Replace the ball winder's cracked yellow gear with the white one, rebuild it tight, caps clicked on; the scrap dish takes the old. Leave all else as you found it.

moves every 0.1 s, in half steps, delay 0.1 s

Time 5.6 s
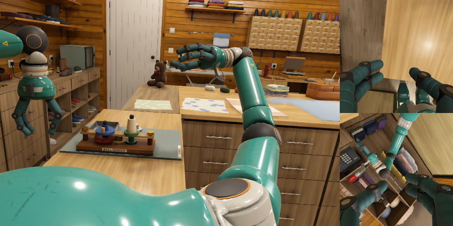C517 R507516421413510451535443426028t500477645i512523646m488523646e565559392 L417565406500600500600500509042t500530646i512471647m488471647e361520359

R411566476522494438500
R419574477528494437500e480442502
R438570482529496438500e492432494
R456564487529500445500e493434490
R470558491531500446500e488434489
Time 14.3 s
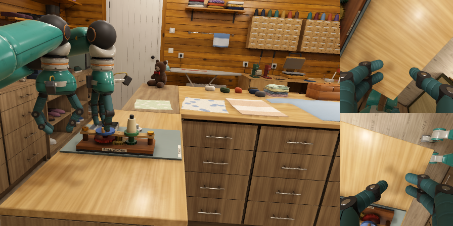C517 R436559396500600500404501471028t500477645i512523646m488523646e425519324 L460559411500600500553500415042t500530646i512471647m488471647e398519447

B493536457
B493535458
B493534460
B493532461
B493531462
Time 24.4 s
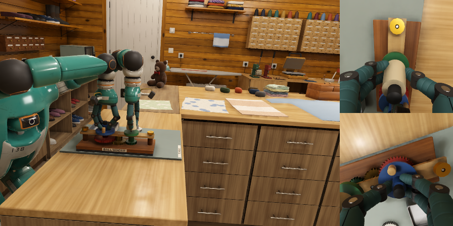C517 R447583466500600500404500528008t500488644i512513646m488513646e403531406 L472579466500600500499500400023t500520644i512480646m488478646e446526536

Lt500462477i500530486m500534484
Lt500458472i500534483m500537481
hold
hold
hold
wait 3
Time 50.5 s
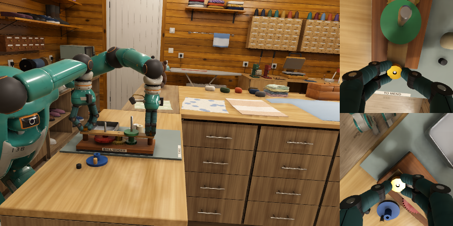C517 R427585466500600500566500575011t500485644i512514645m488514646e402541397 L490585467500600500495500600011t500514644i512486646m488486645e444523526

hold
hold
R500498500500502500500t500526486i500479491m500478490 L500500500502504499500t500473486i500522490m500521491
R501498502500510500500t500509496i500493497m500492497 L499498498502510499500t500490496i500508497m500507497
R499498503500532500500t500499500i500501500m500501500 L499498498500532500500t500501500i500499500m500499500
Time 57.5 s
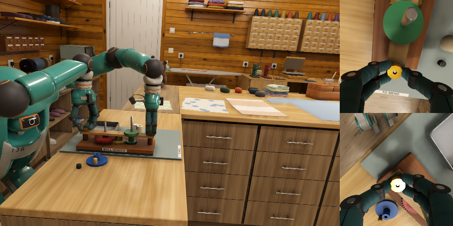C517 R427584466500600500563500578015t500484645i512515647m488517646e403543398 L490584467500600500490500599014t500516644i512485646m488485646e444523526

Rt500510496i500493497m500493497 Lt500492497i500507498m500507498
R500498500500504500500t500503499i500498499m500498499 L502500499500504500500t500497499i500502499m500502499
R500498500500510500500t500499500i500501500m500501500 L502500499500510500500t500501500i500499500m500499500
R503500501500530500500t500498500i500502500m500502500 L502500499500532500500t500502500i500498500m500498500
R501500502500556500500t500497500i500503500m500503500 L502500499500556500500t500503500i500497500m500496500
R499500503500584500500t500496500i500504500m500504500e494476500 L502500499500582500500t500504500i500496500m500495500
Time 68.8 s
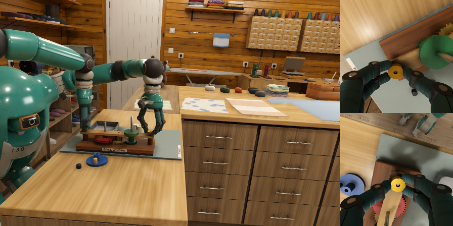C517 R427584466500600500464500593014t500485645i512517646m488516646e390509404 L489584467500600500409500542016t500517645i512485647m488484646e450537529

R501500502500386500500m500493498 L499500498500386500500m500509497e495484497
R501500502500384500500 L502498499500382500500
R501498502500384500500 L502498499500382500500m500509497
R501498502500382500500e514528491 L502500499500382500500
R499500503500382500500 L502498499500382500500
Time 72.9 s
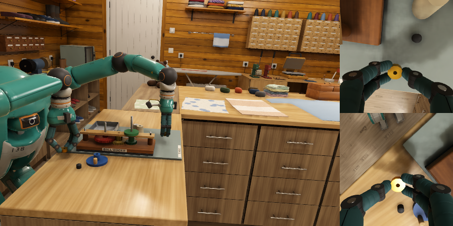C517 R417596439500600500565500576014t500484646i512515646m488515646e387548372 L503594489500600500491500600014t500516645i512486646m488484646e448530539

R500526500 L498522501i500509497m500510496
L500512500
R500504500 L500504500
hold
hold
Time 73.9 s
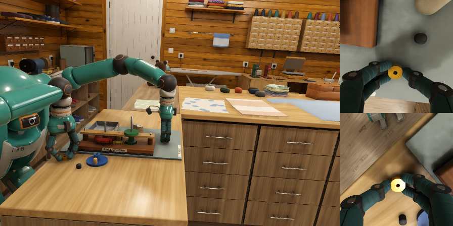C517 R417602439500600500565500576016t500483646i512516646m488516646e387552371 L503600490500600500491500600016t500517645i512485646m488484646e448532539

R501464502500502500500t500496500i500504500m500504500 L499460498t500504500i500496500m500496500
R503446510500514500500t500488500i500512500m500512500e506464513 L492444494t500512500i500487500m500488500
R505442517500532500500t500488500e510460518 L486440490500502500500t500519500i500480500m500480500
R505460515500562500500e506468513 L482448489500516500500t500518500i500481500m500481500
R503480510500586500500e501474508 L481460485500532500500i500487500e494484500
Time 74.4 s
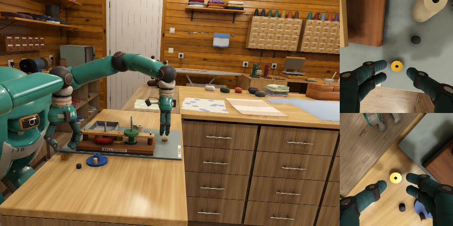C517 R418592441500600500574500568036t500473646i512526647m488526647e388546374 L502589489500600500491500600039t500529646i512473647m488473646e447528539

R502494506500596500500t500499500i500501500m500501500e497478505 L484480488501548502500e495490497
R502494506500600500500 L489490493500560500500
R502490508500600500500 L489488493500566500500t500501500
R504488511500600500500 L487490493500566500500
R504486513500600500500e503472516 L484486488500566500500
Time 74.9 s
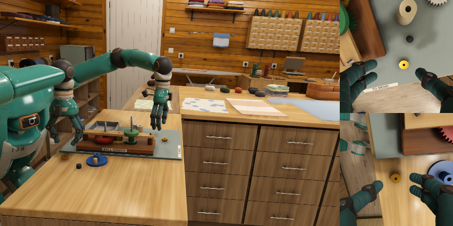C517 R419588443500600500599500487043t500469646i512529647m488530647e388540376 L498583486500600500537500593063t500540645i512461647m488460646e446525539

R505484515500600500500e500468515 L481484485500566500500
R504484513498600501500e501468516 L478482484502566499500
R504486513498598501500e500470515 L478480484502566499500
R505486515500598500500e500474515 L476480483500566500500
R505486515499600498500e499472515 L476480484500566500500
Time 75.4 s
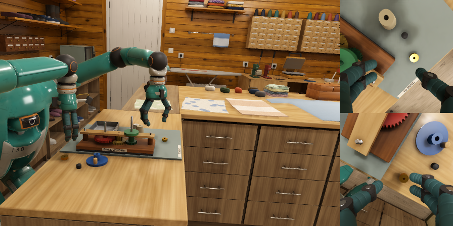C517 R420584447500600500548500412043t500469646i512529647m488530647e388532380 L493578482500600500585499553063t500541645i512461647m488460646e445523539

R504486513499600498500e497470516 L479480486500564500500
R504484513500600500500e497470516 L478480484501564502500
R504484513500600500500e497470516 L478482484501566502500
R504486513500600500500e497472518 L478482484500566500500
R504486513500600500500e495470518 L477482486500566500500
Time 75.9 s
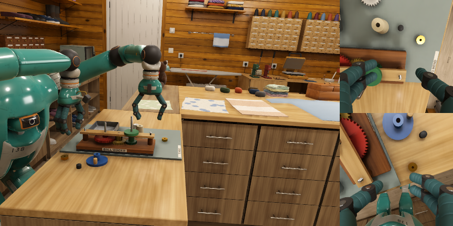C517 R421580451500600500457500410043t500469646i512529647m488530647e388524384 L486573477500600500600500494063t500541645i512460647m488460646e444522538

R504486513500600500500e493470519 L476482484500566500500
R504484513500598500500e492466521 L478480484500566500500
R505486515500598500500e494470521 L478480484500566500500
R505484515500600500500e493468523 L478480484500566500500
R504486513500600500500 L476484484500564500500
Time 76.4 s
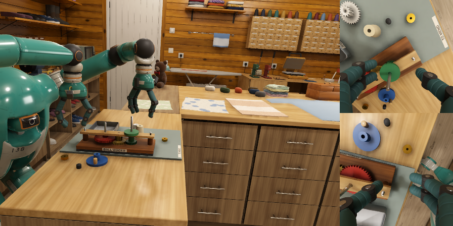C517 R422576454500600500402500481043t500469646i512529647m488530647e386515389 L480567473500600500577500437063t500541645i512460647m488460646e444521537

R504484513498600501500 L476482484500564500500
R502486514498600501500e496480520 L481482485500566500500
R504486513500600500500e500488515 L487488492500566500500
R504486513500598500500e506498511 L492494494500562500500
R504484513500598500500e502492514 L486498490500550500500
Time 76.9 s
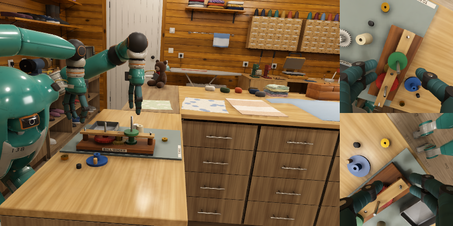C517 R423572458500600500427500568043t500469646i512529647m488530647e384509395 L475563469500600500526500403063t500541645i512460647m488460646e444521535

R504488513500594500500 L481504487501534502500
R504488511499580498500 L484512488500518500500
R503492510500562500500 L492524494
R502494506500534500500 L497518499
L500508500
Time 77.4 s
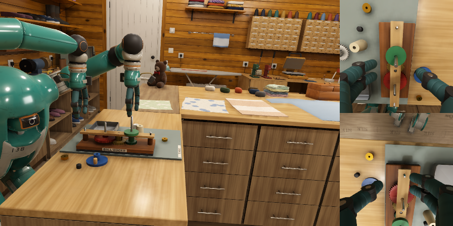C517 R424569461500600500497500600043t500469646i512529647m488530647e383505399 L471565467500600500498500400063t500541645i512460647m488460646e444522535

R499500498500502500500
hold
R500500500
L500504500
L500526500
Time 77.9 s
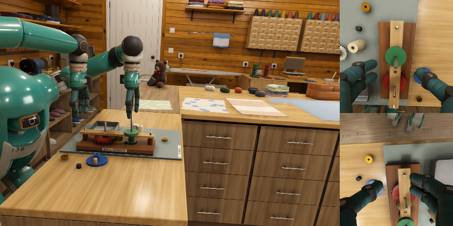C517 R424569462500600500502500600043t500469646i512529647m488530647e383504400 L471566467500600500498500400063t500541645i512460647m488460646e444522535

L502552499
L503568501
L503570501e509522510
L500558500
L497542499
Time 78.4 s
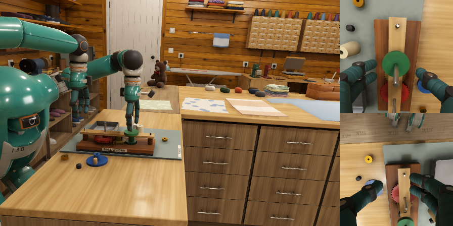C517 R425569462500600500502500600043t500469646i512529647m488530647e383504400 L472580467500600500498500400063t500541645i512460647m488460646e447528537

L500522500
hold
L500500500
hold
Lt500496500i500504500m500504500
L500502500t500495500i500505500m500505500
Lt500495500i500505500
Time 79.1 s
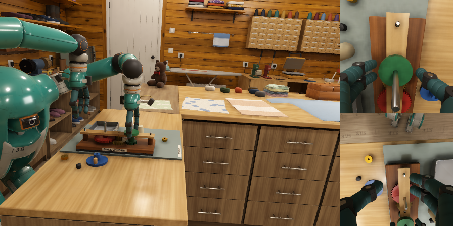C517 R425568462500600500502500600043t500469646i512529647m488530647e383504400 L472586467500600500499500400063t500541645i512461647m488460646e448530537

Lt500495500i500505500m500505500
Lt500495500i500505500m500505500
Lt500495500i500505500m500505500
Lt500499500i500505500m500505500
Lt500498500i500502500m500501500
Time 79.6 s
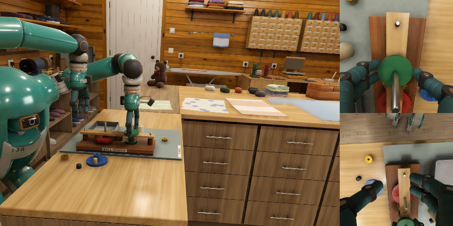C517 R425569462500600500502500600043t500469646i512529647m488530647e383505400 L472586467500600500498500400049t500534646i512468647m488468646e448530537

Lt500492499i500505499m500504500
Lt500486497i500508498m500507499
Lt500485496i500510497m500509498
L500498500t500485496i500512497m500511497
L500492500m500511498
L500470500
L500452500
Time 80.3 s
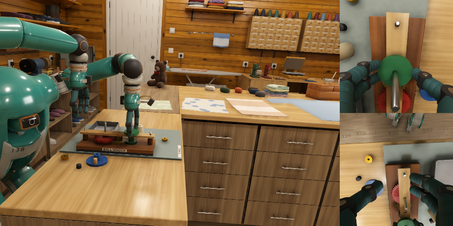C517 R425569462500600500502500600043t500469646i512529647m488530647e383505400 L472585467500600500498500400046t500532645i512469646m488469646e448530537

L500442500
R504500501 L500442500
R530498503 L500442500
R559496507 L503442501
R583496509 L521456514
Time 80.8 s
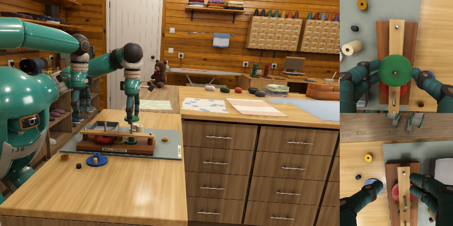C517 R426568462500600500502500600043t500469646i512529647m488530647e384505401 L471572467500600500498500400046t500532645i512469647m488469646e445524536

R594496512 L542476527
R598496513 L556514537
R596496512 L564548543
R581496510 L567562546e515528520
R559496508 L567562546
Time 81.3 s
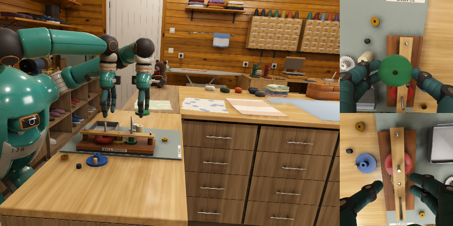C517 R452567465499600500502500600043t500469646i512529647m488530647e396513416 L483569474500600500498500400046t500532645i512469646m488469646e446526537

R531496505 L564562545
L564564543
L558564538
L548566533
L527558519
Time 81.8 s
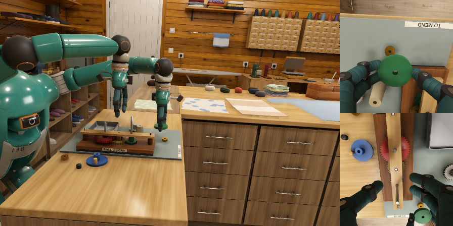C517 R460566466500600500502500600043t500469646i512529647m488530647e400516423 L500586486500600500498500400046t500532645i512469647m488469646e450535541

L508544506
L500530500
L500522500
L500512500
R502500499
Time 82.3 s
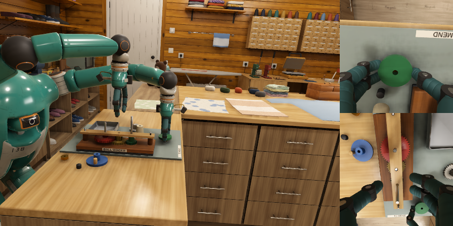C517 R460566466500600500502500600043t500469646i512529647m488530647e399516423 L504598489500600500498500400046t500532645i512469647m488469646e451541542

hold
hold
R500530500
R500560500
R501576497
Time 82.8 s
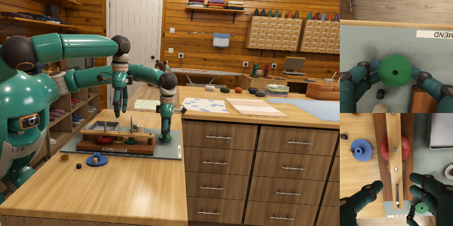C517 R460569466500600500502500600043t500469646i512529647m488530647e400517422 L503598489500600500498500400046t500532645i512469646m488469646e451541542

R500578500
R500566500
R500548500
R500524500
hold
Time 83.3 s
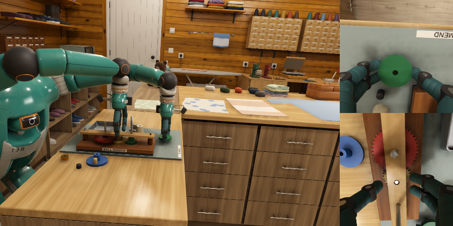C517 R460587466500600500502500600043t500469646i512529647m488530647e403523418 L504598489500600500498500400046t500532645i512469646m488469646e451541542

R500500500
hold
Rt500505500i500496500m500496500 Lt500490498i500509499m500508499
R502502499t500506500i500495500m500495500 L500504500t500497500i500503500m500503500
R503502501t500506500i500495500m500495500 Lt500501500i500499500m500499500
R503502501t500506500i500495500m500495500 Lt500502500i500498500m500498500
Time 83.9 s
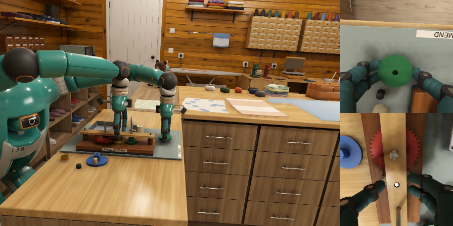C517 R460588466500600500502500600035t500473646i512526647m488526647e403524418 L503598489500600500498500400047t500532646i512468647m488468647e451541542

Rt500506500i500495500m500495500 Lt500503500i500497500m500497500
Rt500506500i500495500m500495500 Lt500504500i500496500m500496500
Rt500509497i500494498m500494498 L499498498t500512500i500489500m500488500
Rt500527487i500480492m500480492 Lt500519500i500482500m500481500
Rt500541474i500468484m500468484
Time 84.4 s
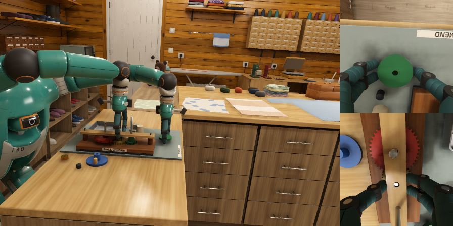C517 R460588466500600500502500600027t500478646i512523647m488523647e403524418 L503598489500600500498500400063t500541646i512460647m488461647e451541542

R500498500t500543470i500464482m500464482
R500490500t500543471i500463482m500463482 L500496500
R501468502 L501480502
R501446502 L498462501500498500500
R498436501i500463481 L484448495500486500500
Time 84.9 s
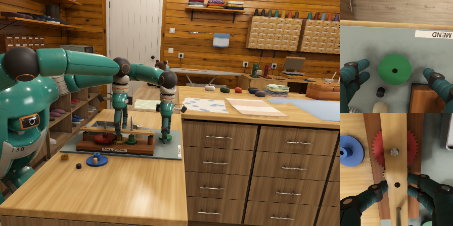C517 R460584466500600500502500600025t500480645i512522646m488522646e403523419 L504595489500600500499500400089t500554646i512448647m488447647e451540542

R498434501 L467446487500470500500i500499500
R501434502 L453454483500444500500e488462510
R499438496 L443468480501420502500
R490446474 L436474476501410502500
R482460445e474470458 L431472474500406500500
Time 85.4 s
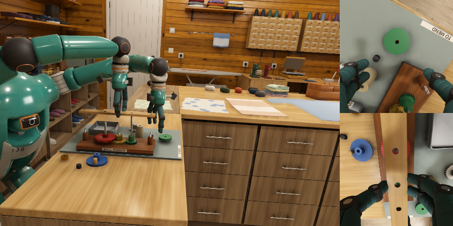C517 R460566465500600500502500600025t500481645i512522646m488522646e400517422 L492584485500600500546500411090t500554646i512447647m488447647e448532544

R473484421 L426472473500406500500
R467502408 L426472473498406501500
R465510402 L429472474501406502500e483462499
R465512402 L427470475501406502500e481458493
R464510400 L426470473498406501500e479458492
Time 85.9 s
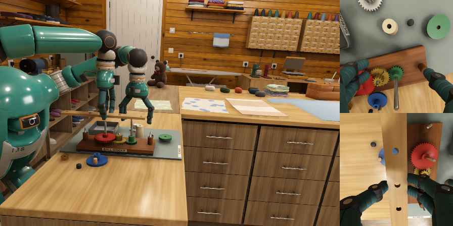C517 R452564442500600500502500600025t500481645i512522646m488522646e391512403 L472576477500600500598500478090t500554646i512447647m488447647e444523546

R465512402 L426472473498406501500
R465510404 L429470474501406502500
R468510405 L431472474501406502500
R473508421 L443480478500412500500
R479506441 L455488485498424501500e491486492
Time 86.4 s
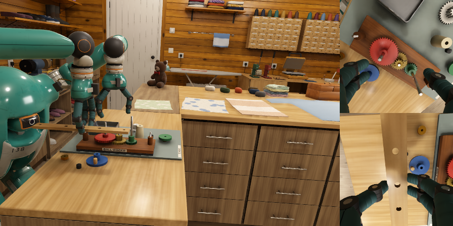C517 R442567416500600500502500600025t500481645i512522646m488522646e378514382 L453568470501600500579499561090t500554646i512447647m488447647e438512543

R488504470 L467512489499452503500e503502495
L479530494
L489526497
hold
hold
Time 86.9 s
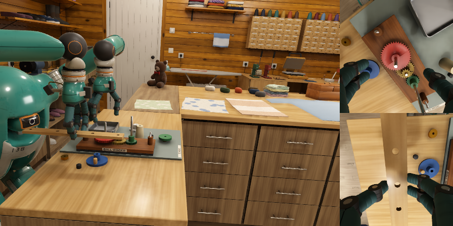C517 R440568410500600500502500600025t500481645i512522646m488522646e374515377 L446572467500600500558500581090t500554646i512447647m488447647e438511541

R500498500
L500504500
L502528499
L502556499
L500574500
L500578500
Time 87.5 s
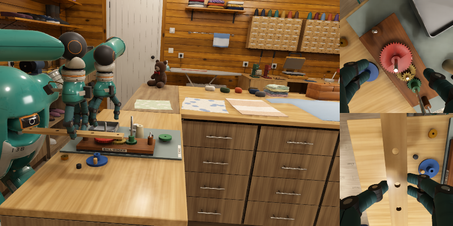C517 R440568410500600500502500600025t500481645i512522646m488522646e374515377 L447578467500600500559500581090t500554646i512447647m488447647e439513541

L500566500
Rt500541473m500463481 L500546500
L500522500
L500508500
hold
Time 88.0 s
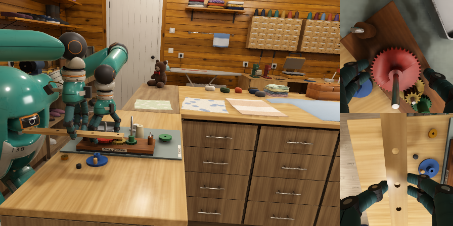C517 R440568410500600500502500600025t500480645i512522646m488522646e374515377 L447593467500600500559500581090t500554646i512447647m488447647e443519540

hold
Lt500496500i500504500m500504500
L500502500t500495500m500505500
Li500504500
Lt500497500i500505500m500505500
Lm500505500
Lt500498500i500505500m500505500
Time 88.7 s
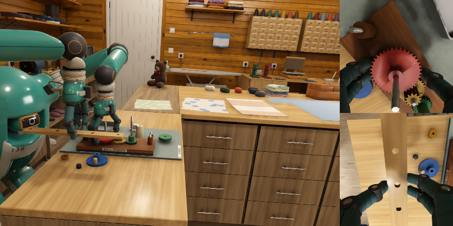C517 R440568410500600500502500600025t500480645i512522646m488522646e374515377 L447593467500600500559500581080t500549646i512452647m488453647e443519540

Lt500498500i500505500m500505500
Lt500497500i500505500m500505500
Lt500497500i500505500m500499500
L500498500t500496500i500499500m500499500
L500496500t500498500i500502500m500503500
L500490500t500493500i500507500m500508500
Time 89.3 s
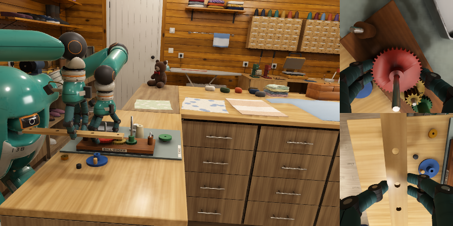C517 R440568410500600500502500600025t500480645i512522646m488522646e374515377 L447593467500600500559500581074t500546646i512456647m488455647e443519540

L500470500t500488499i500512499m500512499
L500448500t500487499
L500438500t500486499i500512499m500512499
L500436500
L500436500t500486499e482472502
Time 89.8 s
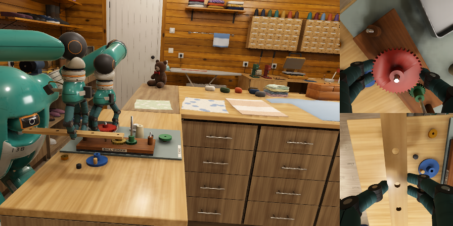C517 R440568410500600500502500600025t500480645i512522646m488522646e374515377 L447581467500600500559500581070t500545646i512458647m488458647e441515541

L503438497
L513458481
L526482462
L538514446
L543538438
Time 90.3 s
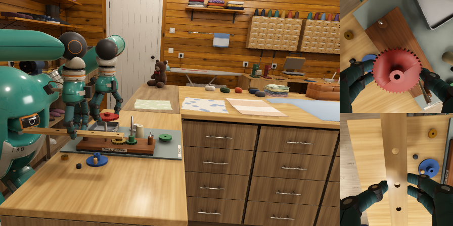C517 R440568410500600500502500600025t500480645i512522646m488522646e374515377 L451571462499600500559500581070t500546646i512458647m488458647e438511537

L544548434
L546546433
L547546435
L543548438
L536556447
